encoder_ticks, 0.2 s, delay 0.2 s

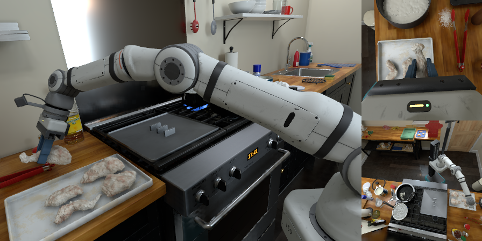R joints 21 60 42 30 67 -75, 827 -193 1040, 37 34 -86, 70 -72 1, 26. Torso joints 536. Base. Camera 387 345 1331, 5 -93 -35, -100 -2 -7
2293,2730,2526,2385,2810,1196,26,536,0,0,2048

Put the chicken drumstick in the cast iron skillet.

2354,2564,2740,2388,2759,1200,24,536,0,0,2048
